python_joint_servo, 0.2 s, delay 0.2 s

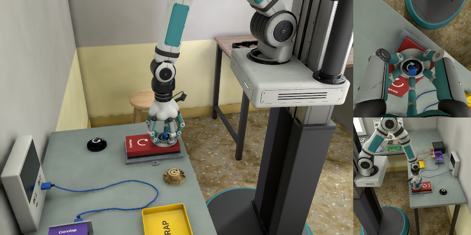R joints -12 34 131 0 15 -66, 425 79 60, 0 0 -100, 20 98 0, 55, tips 0 -35 146, 34 -10 146, 21 29 146, -21 28 146, -33 -11 146. Torso joints 752. Base. Camera 448 994 686, -6 -85 -52, -100 7 0
arm.servo_j([-0.210, 0.585, 2.290, 0.006, 0.266, -1.160])
arm.gripper.move(0.055)
arm.move_thumb(0.000, -0.035, 0.146)
arm.move_index(0.034, -0.010, 0.146)
arm.move_middle(0.021, 0.029, 0.146)
arm.move_ring(-0.021, 0.028, 0.146)
arm.move_little(-0.033, -0.011, 0.146)
torso.move(0.752)
base.move(0.000, 0.000, 0.000)

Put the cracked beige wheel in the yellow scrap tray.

arm.servo_j([-0.255, 0.491, 2.308, 0.003, 0.341, -1.113])
arm.gripper.move(0.075)
arm.move_thumb(0.000, -0.045, 0.147)
arm.move_index(0.043, -0.013, 0.147)
arm.move_middle(0.027, 0.037, 0.147)
arm.move_ring(-0.027, 0.037, 0.147)
arm.move_little(-0.043, -0.014, 0.147)
